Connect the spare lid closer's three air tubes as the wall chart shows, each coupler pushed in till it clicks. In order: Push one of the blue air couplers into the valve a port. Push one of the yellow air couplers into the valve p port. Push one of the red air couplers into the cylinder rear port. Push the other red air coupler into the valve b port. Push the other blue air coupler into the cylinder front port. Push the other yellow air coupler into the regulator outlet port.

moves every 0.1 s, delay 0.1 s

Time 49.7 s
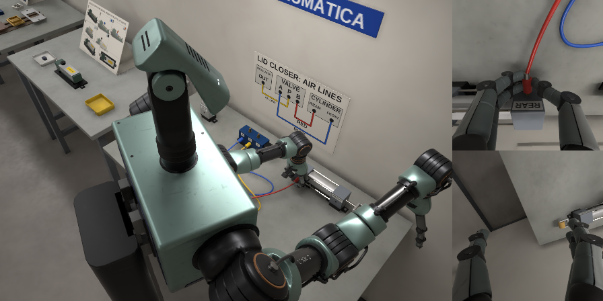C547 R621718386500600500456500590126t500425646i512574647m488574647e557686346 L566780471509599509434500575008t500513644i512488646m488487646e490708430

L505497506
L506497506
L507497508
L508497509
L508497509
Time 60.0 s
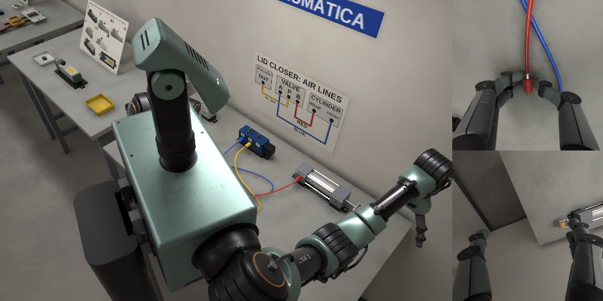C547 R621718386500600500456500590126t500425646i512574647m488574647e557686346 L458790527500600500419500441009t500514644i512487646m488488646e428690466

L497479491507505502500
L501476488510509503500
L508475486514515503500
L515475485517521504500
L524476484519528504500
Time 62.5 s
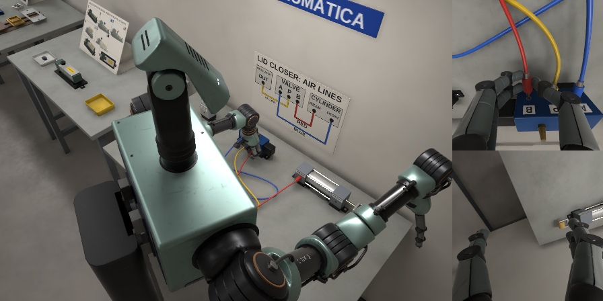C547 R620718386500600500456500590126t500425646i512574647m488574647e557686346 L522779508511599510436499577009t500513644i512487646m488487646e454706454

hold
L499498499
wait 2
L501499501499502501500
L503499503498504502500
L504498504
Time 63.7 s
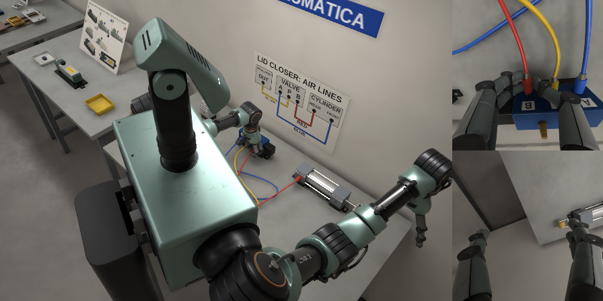C547 R621718386500600500456500590126t500425646i512574647m488574647e557686346 L524780511509599508438500579009t500513644i512487646m488487646e459705456

Lt500481491i500518492m500516493
Lt500479489i500520490m500519491
Lt500476487i500522489m500521490
Lt500475486i500523488m500522489
L501498501
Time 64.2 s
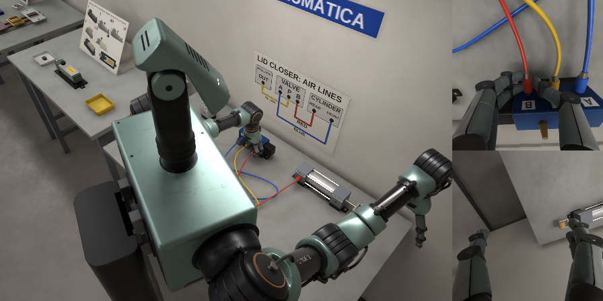C547 R620718386500600500456500590126t500425646i512574647m488574647e557686346 L525780511509599508438500579008t500513644i512487646m488487646e460705456

L503498502t500475487
L504497503
L505497505
L506498506
L508497507
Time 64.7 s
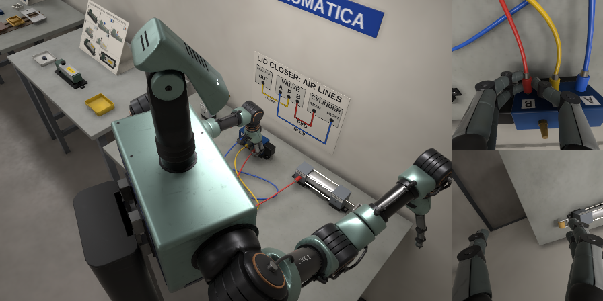C547 R620718386500600500456500590126t500425646i512574647m488574647e557686346 L525780512509599507438500579008t500513644i512487646m488487646e462704456

L508497508
L508497508
hold
L503497503
L501497500
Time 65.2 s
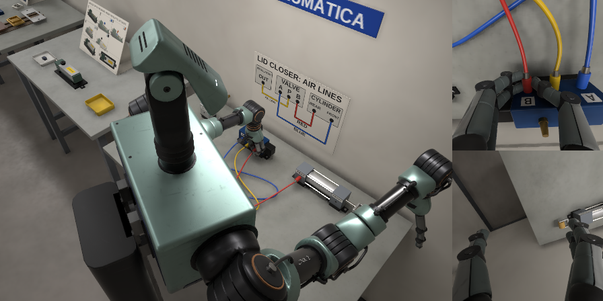C547 R620718385500600500456500590126t500425646i512574647m488574647e557686346 L526780513508599507438500579008t500513644i512487646m488487646e465703457

L498497498
L496497495
L496497495
hold
hold
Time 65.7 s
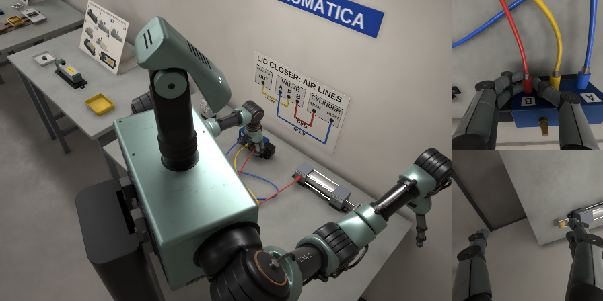C547 R621718386500600500456500590126t500425646i512574647m488574647e557686346 L526780513509599508438499579008t500513644i512487646m488488646e461705456

L498498497t500481491i500518492m500517493
L499498499t500493498i500506498m500506498
L500498499t500501500i500499500m500499500
L500498500t500502500i500498500m500498500
Lt500503500i500497500m500497500
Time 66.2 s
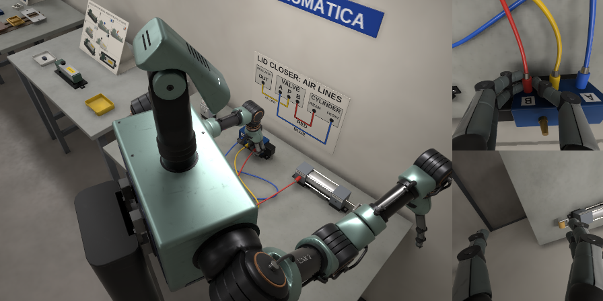C547 R620718386500600500456500590126t500425646i512574647m488574647e557686346 L526780513509599508438499579013t500515645i512485646m488486646e462704456

L500497500t500504500i500497500m500496500
L495492496502499498500
L488485491503497497500i500498499
L480479489506493495500
L476474491509490493500t500501500i500498500m500498500
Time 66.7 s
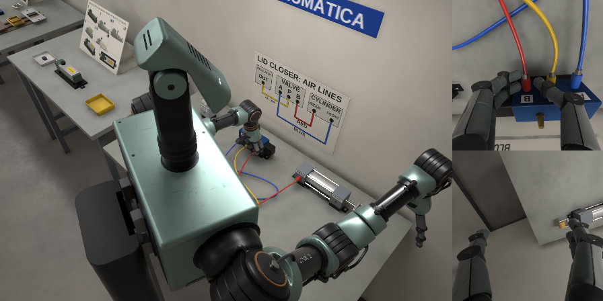C547 R621718386499600500456500590126t500425646i512574647m488574647e557686346 L523776511512599511436499577020t500519645i512482646m488482646e456705456

L470475494512486492500t500502500
L465477497514482491500
L459480501515478489500
L455483504514476489500m500499500
L452489508511475489500
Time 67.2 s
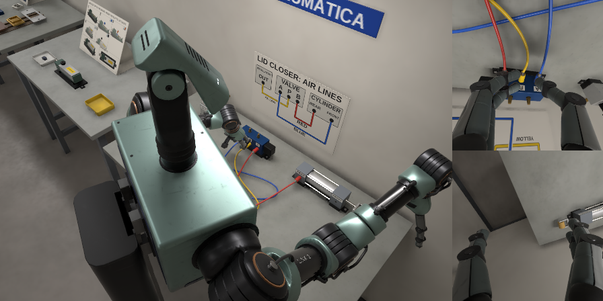C547 R620718386500600500456500590126t500425646i512574647m488574647e557686346 L506764510519590539415495553023t500521645i512480646m488480646e426698457

L450493511509474490500t500501500
L447499515505472491500
L446503517501470492500
L446507519496466492500
L446510521493462493500
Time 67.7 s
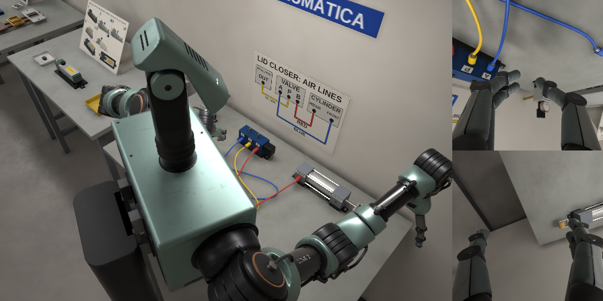C547 R620718386500600500456500590126t500425646i512574647m488574647e557686346 L480763518509583554400505507024t500521645i512480646m488480646e409676465

L452509522489460493500
L457507520486460494500
L458508516483460494500
L457511510482461493500
L456515503481463491500
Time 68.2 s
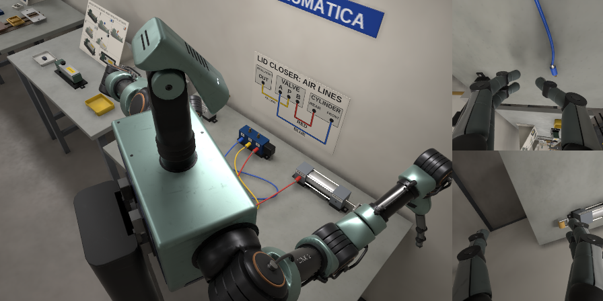C547 R621718386500600500456500590126t500425646i512574647m488574647e557686346 L455770527487594531421509440024t500522645i512480646m488479646e412663474

L456518498480467489500
L467518495484476488500
L479515496489486488500
L491509497494493492500
hold
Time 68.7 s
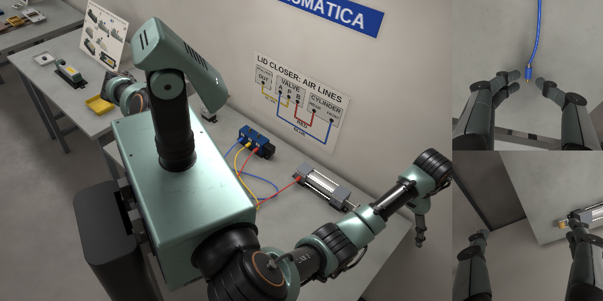C547 R620718386500600500456500590126t500425646i512574647m488574647e557686346 L439779526500600500456500410024t500522645i512480646m488479646e412669471

hold
hold
hold
hold
hold
hold
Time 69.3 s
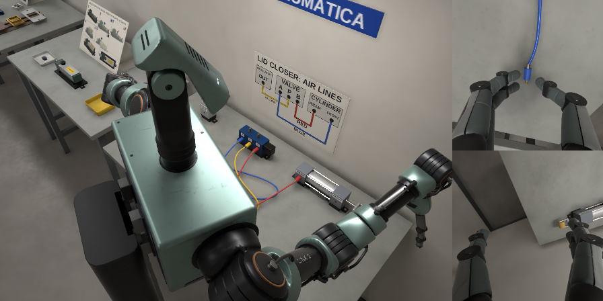C547 R621718386500600500456500590126t500425646i512574647m488574647e557686346 L439779526500600500456500410024t500522645i512480646m488479646e412669471

hold
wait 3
L499498498
hold
hold
hold
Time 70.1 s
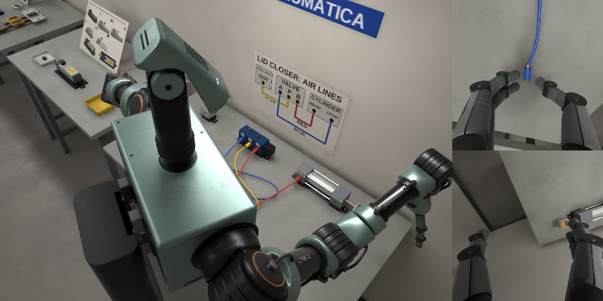C547 R620718386500600500456500590126t500425646i512574647m488574647e557686346 L439779526500600500456500410024t500522645i512480646m488479646e412669471

L499505498500501500500
L499511498500503500500
L499516498500503500500
L500516499500503500500
L500516499
L500512498
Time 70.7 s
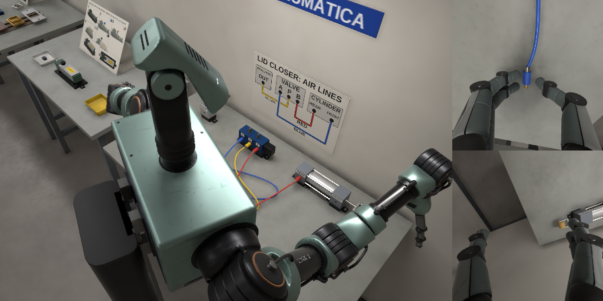C547 R620718386500600500456500590126t500425646i512574647m488574647e557686346 L439786526500600499452499412024t500522645i512480646m488479646e416680467

L499508498501500500500
L499505498
hold
hold
Lt500500501i500499501
